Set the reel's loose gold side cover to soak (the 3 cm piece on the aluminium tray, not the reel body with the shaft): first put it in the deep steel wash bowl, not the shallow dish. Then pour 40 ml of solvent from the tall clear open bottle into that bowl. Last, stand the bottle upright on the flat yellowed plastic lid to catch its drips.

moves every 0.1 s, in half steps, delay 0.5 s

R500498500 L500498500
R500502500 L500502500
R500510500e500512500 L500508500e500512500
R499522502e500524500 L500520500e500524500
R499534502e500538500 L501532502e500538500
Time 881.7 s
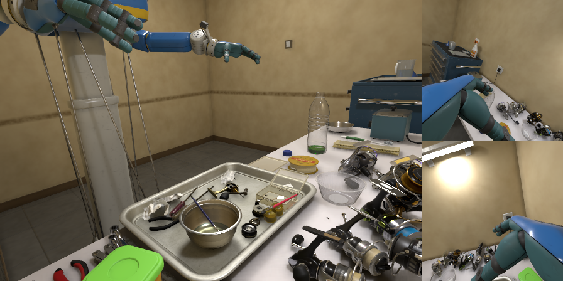C516 R470489348580552529539490409096t515488623i521606624m504606625e350484397 L528495477525546415404499471096t515512623i521394624m504394625e412462525

R498542501e500544500 L499544502e500544500
R500552500e500548500 L499554502e501548502
R500556500e498548501 L498558501e501548502
R501552502e498548501 L500552500e502548501
R500548500e500546500 L500548500e502548499
R500544500e500546500 L500544500e500548500
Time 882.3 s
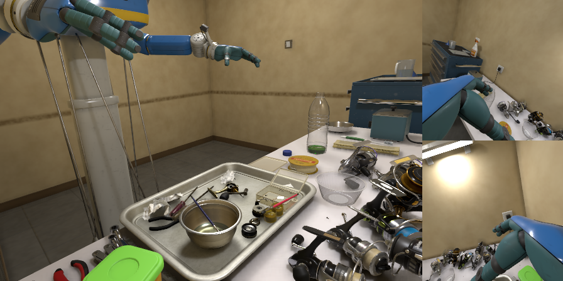C516 R470494348580552529539490409096t515488623i521606624m504606625e350490397 L528500477525546415404499471096t515512623i521394624m504394625e412468525

R498544501e500546500 L500544500e500546500
R498540501e500546500 L500542500e500546500
R498544501e500546500 L498544501e500546500
R500544500e500548500 L498544501e500546500
R501546502e500548500 L498546501e500548500
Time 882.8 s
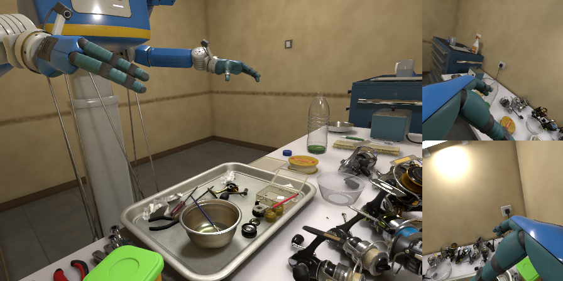C516 R470507348580552529539490409096t515488623i521606624m504606625e350501397 L528513477525546415404499471096t515512623i521394624m504394625e412479525

R501544502e500548500 L500546500e500548500
R501544502e500548500 L501544502e500548500
R500546500e500548500 L501546502e500548500
R500546500e500548500 L500546500e500548500
R500546500e500548500 L500546500e500548500
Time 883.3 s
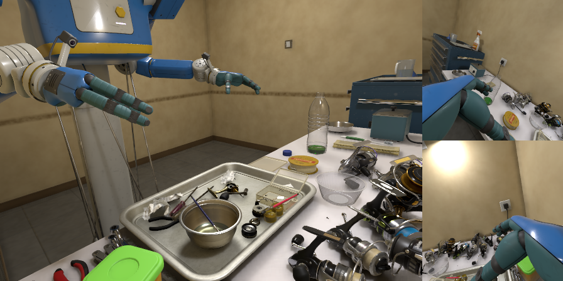C516 R470519348580552529539490409096t515488623i521606624m504606625e350512397 L528524477525546415404499471096t515512623i521394624m504394625e412491526

R500544500e500548500 L500544500e500548500
R500542500e500548500 L500542500e500548500
R498536501e502548499 L498536501e498546499
R498526501e502540499 L499526502e498538499
Re502524499 L499514502
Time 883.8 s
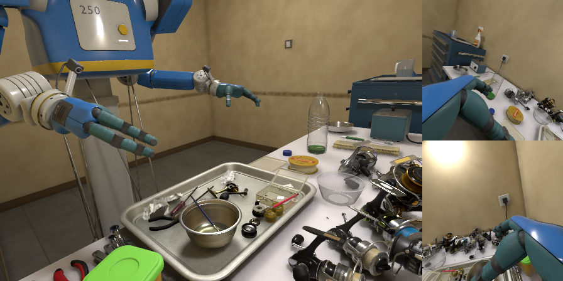C516 R470530348580552529539490409096t515488623i521606624m504606625e350524397 L528535477525546415404499471096t515512623i521394624m504394625e412502526

hold
hold
hold
hold
L500498500
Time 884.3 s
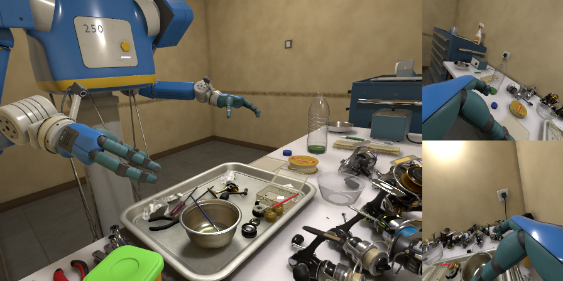C516 R470539348580552529539490409096t515488623i521606624m504606625e350533397 L528544477525546415404499471096t515512623i521394624m504394625e412511525

Ri499500500m500490500
Ri497500500m500466493
Ri495500500m501445471
Ri495500500m502451457
Rm502472461
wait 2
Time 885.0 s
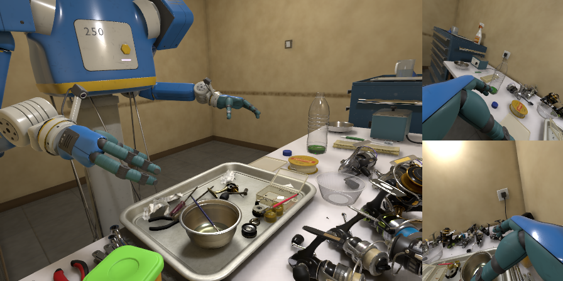C516 R470539348580552529539490409096t515488623i520606624m504593625e350534397 L528545477525546415404499471096t515512623i521394624m504394625e412512525

Rm500500495
hold
Rm500500497
hold
hold
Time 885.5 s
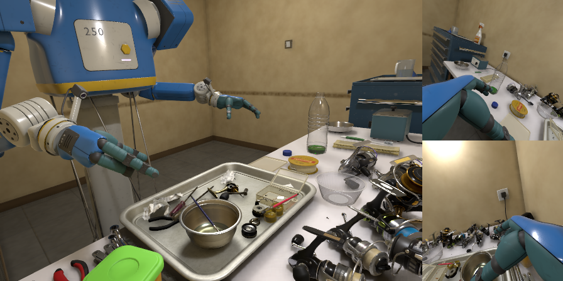C516 R470539348580552529539490409071t515488623i515605624m506543578e350534397 L528545477525546415404499471096t515512623i521394624m504394625e412512525

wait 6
R505502509499498502500t500503501i500494501
R512506519498496507500t500512502i500483502
R525514541496490514500t500511501i500484501
R539520559494484521500t500513500i500487500
R551528579490480528500t500509500i500489500
R559534591488476531500t500511500i500488500
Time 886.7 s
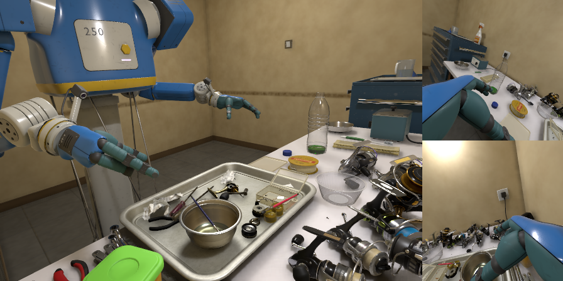C516 R470539348580552529539490409071t515488623i515605624m506543575e350534397 L528545477525546415404499471096t515512623i521394624m504394625e412512525

R561536596487476533500t500513500i500495500
R560538593487476533500i500495500
R553538578485480534500t500502500i500495500
R549542565483484534500t501512498i502481497m500500497e568502475
R544546547479490534500t500503500i500496500m500500499e563494454
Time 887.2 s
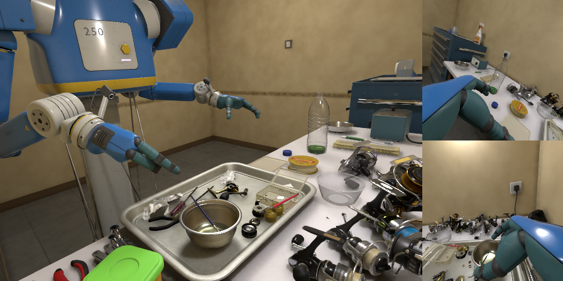C516 R479546364565568535553493415041t515506625i515581625m506543575e359536397 L528545477525546415404499471096t515512623i521394624m504394625e412512525

R537550531476496532500t501518497i501487497m500500498e561486440
R531548518476498530500t499497500i498510501m500500502e560484442
R524542511478500525500i499509501e555484454
R517530507484500517500t499491501e542490473
R510518505489500512500
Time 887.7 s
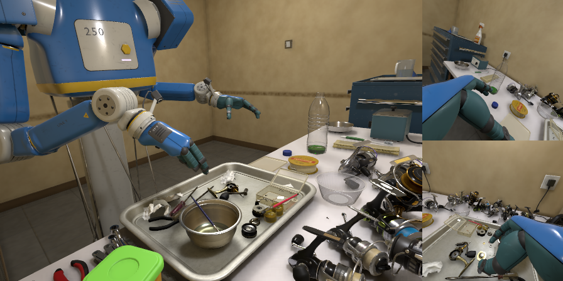C516 R491557382538587532566499425019t516520624i516566624m506543573e376538393 L528545477525546415404499471096t515512623i521394624m504394625e412512525

hold
hold
hold
hold
hold
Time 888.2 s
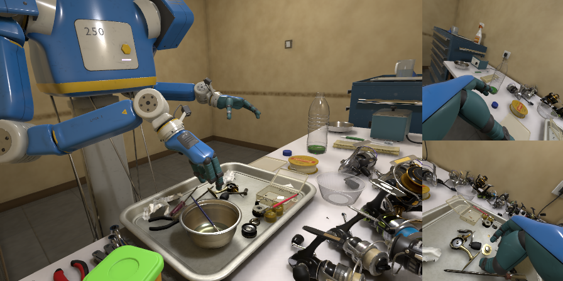C516 R496567384521596518566500425026t515518624i515575625m506543574e386535384 L528545477525546415404499471096t515512623i521394624m504394625e412512525

hold
hold
hold
R496498499
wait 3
R503500497t500505500i500495500
R506506492
R513516479t500505500i500495500
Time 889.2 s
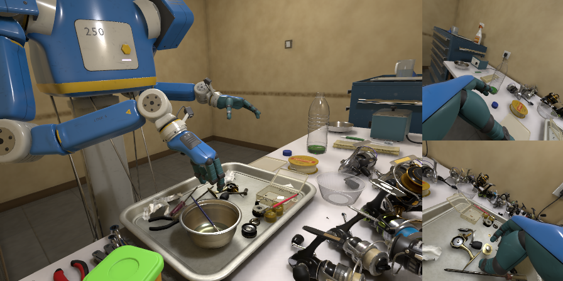C516 R496567384519597517566500425027t515517624i515576625m506543575e387535384 L528545477525546415404499471096t515512623i521394624m504394625e412512525

R517526472t500504500i500495500
R517530472t500504500e514490477
R514528479i500497500e511488476
R507524488i500496499e506490479
R503520495t501511498i501487497m500500497e504494486
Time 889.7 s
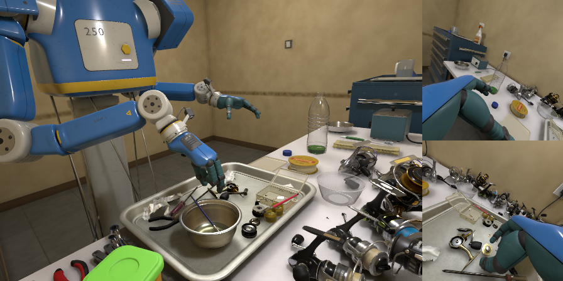C516 R496568383519597517566500425021t515521624i515572625m506543574e388535384 L528545477525546415404499471096t515512623i521394624m504394625e412512525

R498514501t500503499i500496499m500500499
R498510501t501510498i501491498m500500498
Rt499496501i499507501m500500502
Rt499495502i499508502
Rt499494502i499509502
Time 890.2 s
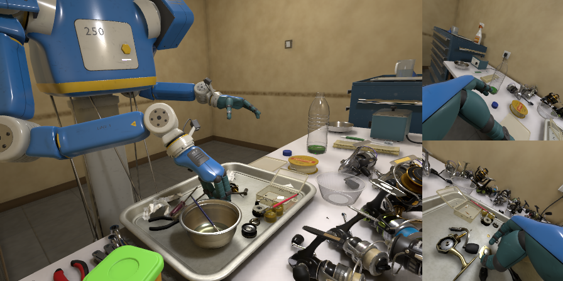C516 R500576378519597517566500425011t515527624i516564625m506543574e390533379 L528545477525546415404499471096t515512623i521394624m504394625e412512525

Rt499493502i500504501
Ri500500499
R496504501t499503501i500493500
R497500503t499504500i500494500
R497500505t499504500
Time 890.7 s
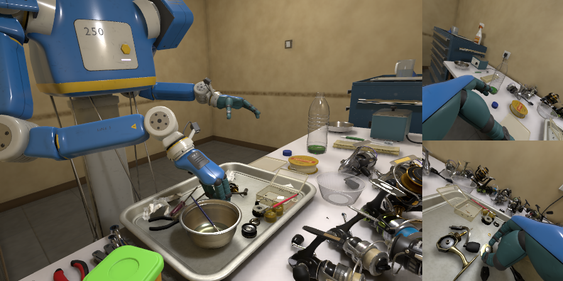C516 R500576378520597517566500425010t516530624i515567625m506543574e390532379 L528545477525546415404499471096t515512623i521394624m504394625e412512525

R499500502t499500500i501493500
Rt500499500
Ri501494500
Rt500503499i500497499
Rt501508498i501494497m500500497
Ri501494497
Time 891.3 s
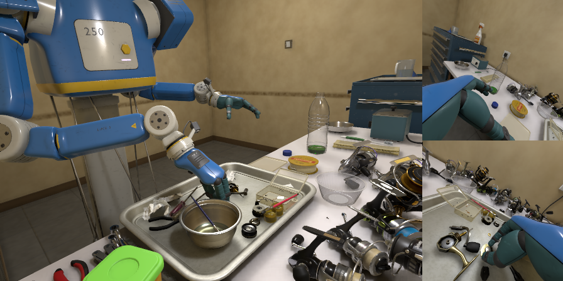C516 R500576378519597517566500425006t515532625i515563626m506543575e390533379 L528545477525546415404499471096t515512623i521394624m504394625e412512525

Rm500500497
R498498499t500508498m500500497
R498496501m500500497
R498488501
R498476501t500506499i500495499m500500497
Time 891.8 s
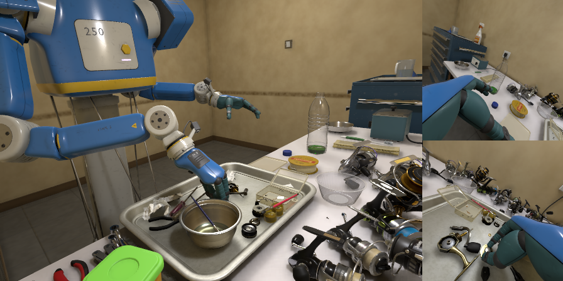C516 R500576378520597517566500425005t515531625i516559626m506543574e390533379 L528545477525546415404499471096t515512623i521394624m504394625e412512525

R498456499
R499436498
R498426494t500505499
R495426483499500502500e513484473
R491440463495498506500
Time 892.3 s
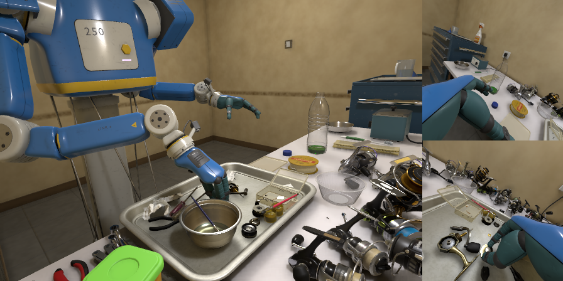C516 R500574378519597517566500425005t515531625i516560626m506543569e390532379 L528545477525546415404499471096t515512623i521394624m504394625e412512525

R486460441492498509500
R481480424491498511500
R479492412490498514500
R479498410488498514500
R482498420489498512500
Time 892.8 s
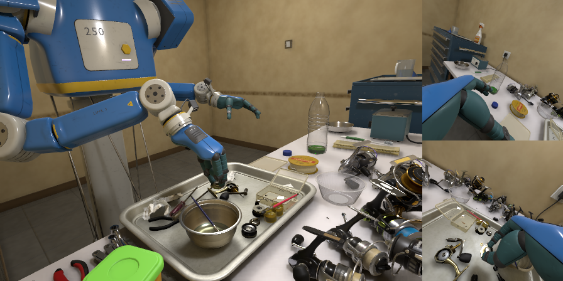C516 R499560376519597516566500425005t515531625i516559626m507544567e392531376 L528545477525546415404499471096t515512623i521394624m504394625e412512525

R483500438492498509500
R489498457494498506500
R493498477
hold
R498498499
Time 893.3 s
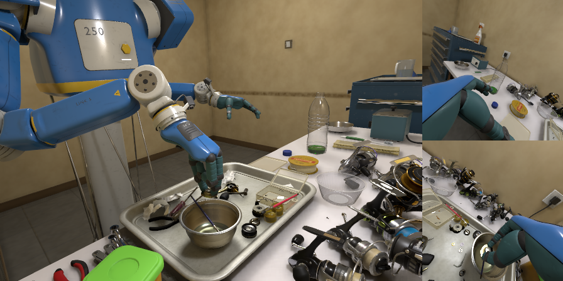C516 R495557357508599508568500427005t515531625i516559626m507544567e392525366 L528545477525546415404499471096t515512623i521394624m504394625e412511525

hold
hold
R498502501
R499512502
R499526502
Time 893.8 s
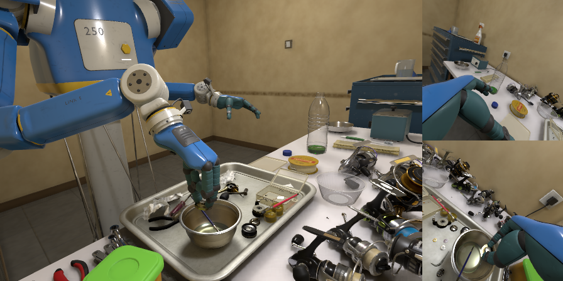C516 R493557349505600505569500427005t515531625i516559626m507544567e391523362 L528545477525546415404499471096t515512623i521394624m504394625e412511525

R499538502
R496546501e492508509
R497548503e494508508
R497546503499502498500e494508508
R499538502
R499528502
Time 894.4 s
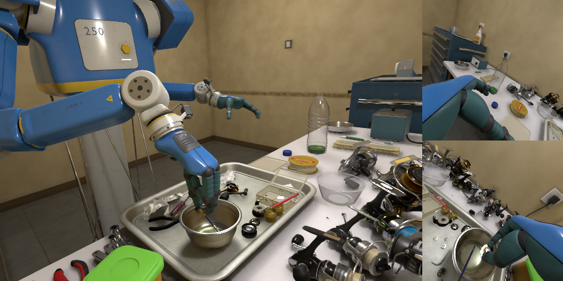C516 R493562349505600505568500427005t515531625i516559626m507544567e390524363 L528545477525546415404499471096t515512623i521394624m504394625e412511525

R498520501
R498512501
R498508501
hold
hold
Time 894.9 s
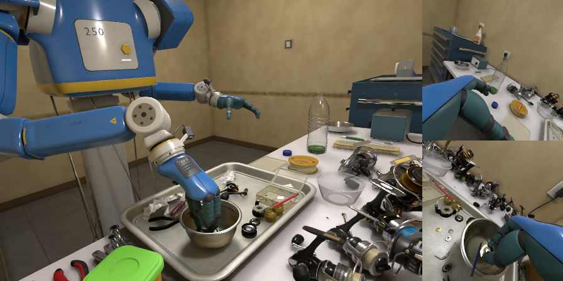C516 R493572349505600505568500427005t515531625i516559626m507544567e389525365 L528545477525547415404499471096t515512623i521394624m504394625e412512525

Rt501506499m500500501
Rt500504499i500498499m500500502
Rt500499499i500503499
Rt500496500i499507500m500500502
Rt500495500m500500502
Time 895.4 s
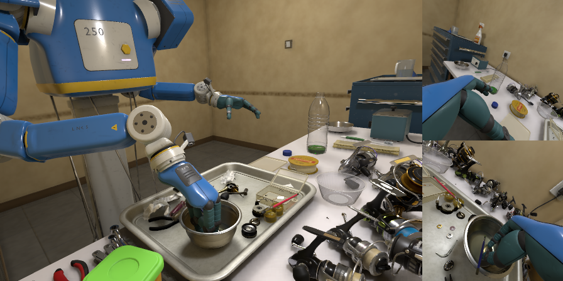C516 R493575349505600505568500427005t515531625i516560626m507544568e389526366 L528545477525546415404499471096t515512623i521394624m504394625e412512525

Rt500495500m500500502
Rt500496500i500502500m500500502
Rm500500502
Rm500500502
Rm500500502
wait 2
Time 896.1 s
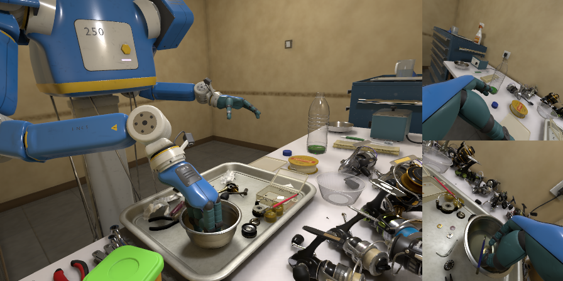C516 R493575349505600505568500426013t515527624i515566626m507544571e389526366 L528545477525546415404499471096t515512623i521394624m504394625e412512525

hold
Rt501500500
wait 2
R500490500 L507498502498500499500e510500512
R500480500t500501500 L520498504495500497500e525500526
R500462500 L542500508491498497500e551500549
R498446501 L562502512486496494500e572500566
R498430501 L582504515479496494500
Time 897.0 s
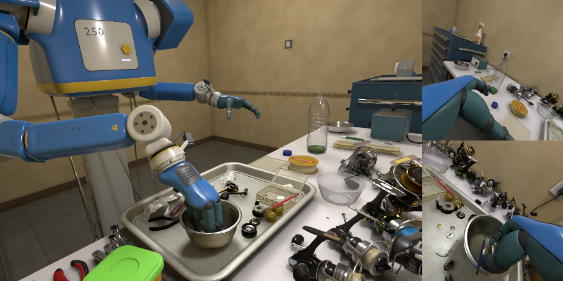C516 R493575349505600505568500427014t515526624i515567626m507543574e389526366 L528545477525546415404499471096t515512623i521394624m504394625e412512525

R498422499501502498500 L598504518477496492500
R497424490504508493500 L606502520474496491500
R493436483507514488500 L608502517474494489500
R489446476509522481500 L605502514476494491500
R487456471509526476500 L600502511479494492500
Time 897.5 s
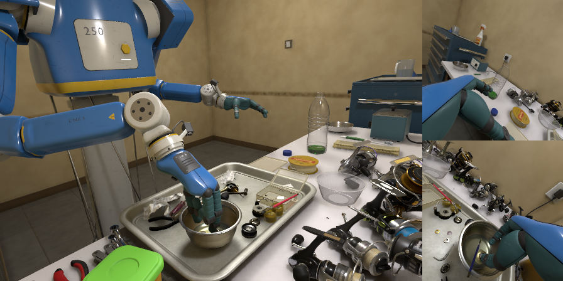C516 R493566349506600505568500426013t516527624i515567626m507543574e389524363 L539545479528537412405499470096t515512623i521394624m504394625e425512536

R486460469511528474500 L598500506481496493500
R487462471511528474500 L594500499486496494500
R487460471511528474500 L583498491491498497500
R487462471511528474500 L565498486
R486462469513528473500 L543498489
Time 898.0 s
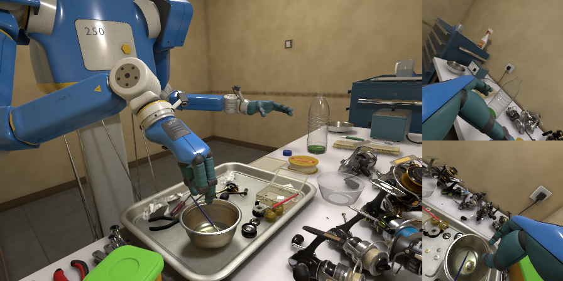C516 R492551345518598508557496418013t516527624i515567626m507543574e387524363 L565545482533517407406500467096t515512623i521394624m504394625e445528525

R486460469513528473500e488510516 L524498491
R486460469511528474500e493510517 L509496495
R487462471511528474500e496512520
R488468474509526476500e498512521 L498496501
R489472478509522481500
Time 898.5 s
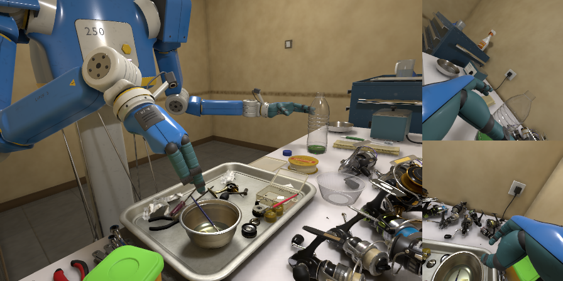C516 R491543339539592511538495408013t516527624i515567626m507543574e383527366 L583546481534508406406500466096t515512623i521394624m504394625e461532519

R493478485506516486500
R495486491503510491500
R496492495
hold
hold
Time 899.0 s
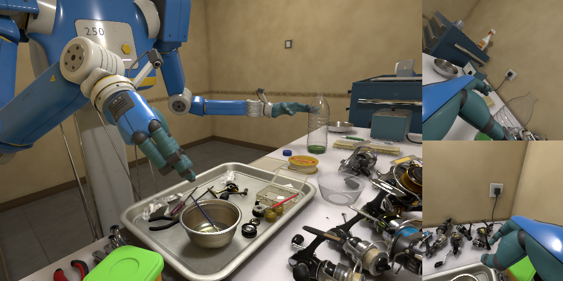C516 R489534331560579507514498401013t516527624i515567626m507543574e381530372 L586546480534509407406500465096t515512623i521394624m504394625e465532518

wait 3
L496496501
L496494499
hold
L496494499
hold
hold
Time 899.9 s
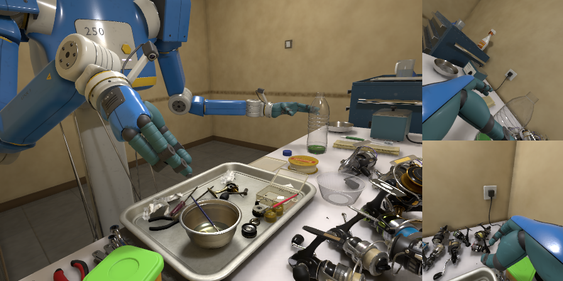C516 R489532329564577506510499400013t516527624i515567626m507543574e382531373 L586546480535509407406500465096t515512623i521394624m504394625e465532518

L500500494t500496501i500504501m500505500
L505502484499498498500
L512508465i500507501m500505500
L518512450t500495500i500505500m500505500
L520512444t500489502i500506501m500503500
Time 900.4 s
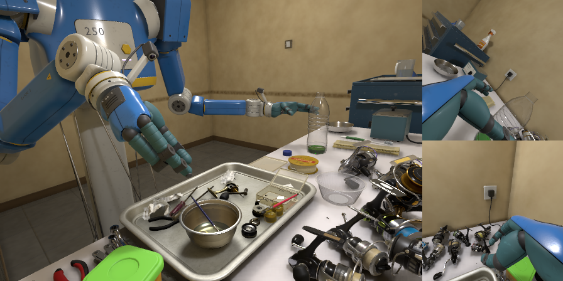C516 R489532329564577506510499400013t516527624i515567626m507543574e382531373 L585545480535509407406500465096t515512623i521394624m504394625e464532519

L519508446t500497500i500501500m500503500
L515504454t500488501i500508501m500505500
L511502461t500503499i500499499m500501500
L508500472
L505498482i500495499
